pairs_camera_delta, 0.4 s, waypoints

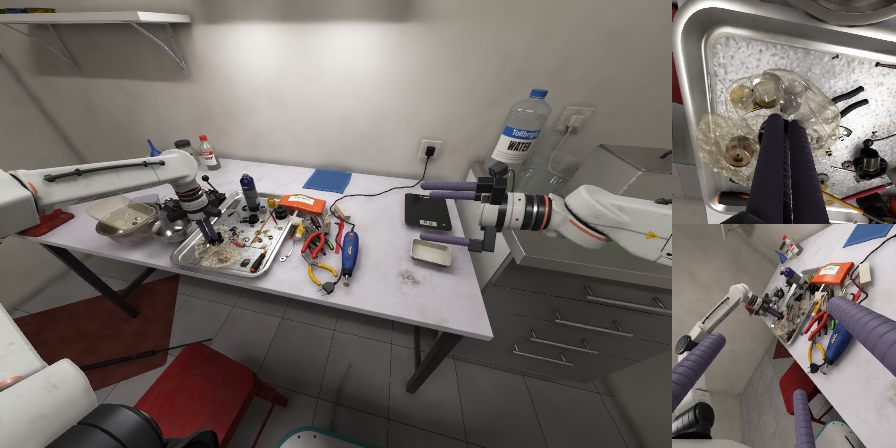R 200 -39 482, -85 -11 51, 50 -46 74, 116. L -414 39 746, 0 76 65, -19 -64 75, 9. Camera 1312, 0 -76 -65

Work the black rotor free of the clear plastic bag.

R: position x=-1 y=+0 z=-1 rotation rx=+0.1 ry=+0.0 rz=+0.0 | L: position x=+3 y=-5 z=+3 grip=-4
